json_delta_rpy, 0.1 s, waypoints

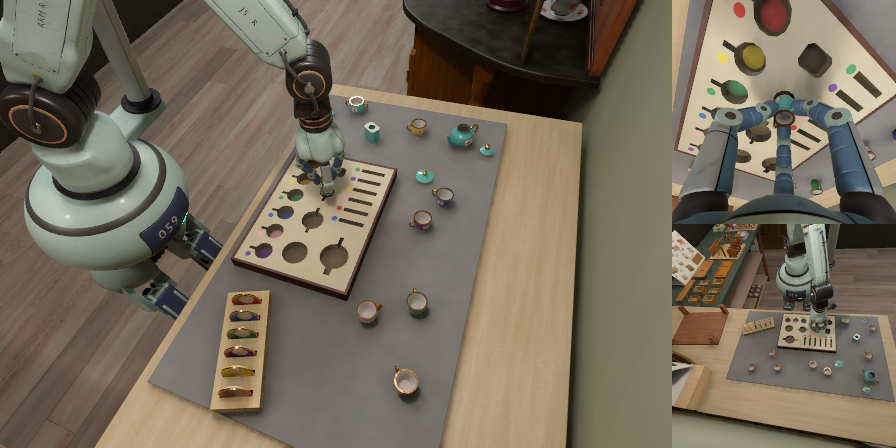R 385 158 75, 0 0 -100, 100 8 0, 17, tips 0 -16 147, 15 8 146, -15 8 147. Base. Camera 660 -344 682, -28 53 -80, 93 36 -8

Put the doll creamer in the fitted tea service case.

{"arm": {"position": {"x": -0.1, "y": -0.1, "z": -4.9}, "rotation": {"roll": 0.1, "pitch": 0.0, "yaw": 0.1}, "grip": 0.02, "thumb": {"thumb_x": 0.0, "thumb_y": 8.9, "thumb_z": -4.0}, "index": {"index_x": -9.0, "index_y": -4.7, "index_z": -4.0}, "middle": {"middle_x": 10.1, "middle_y": -7.5, "middle_z": -5.9}}, "base": {"forward": -0.6, "left": 0.0, "turn_left": 0.0}}
